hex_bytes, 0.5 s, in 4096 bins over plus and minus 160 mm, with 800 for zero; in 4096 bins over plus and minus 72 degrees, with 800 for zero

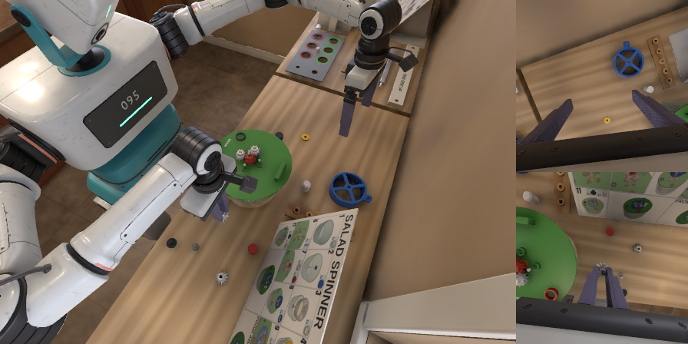R -99 587 235, 0 100 0, -46 0 -89, 16. L 269 543 503, 11 99 -8, -60 0 -80, 128. Base. Camera 745, -1 86 51, 100 1 0

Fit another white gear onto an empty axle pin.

87732F55C7FE7FF82CFFF800800800800800800000800800800
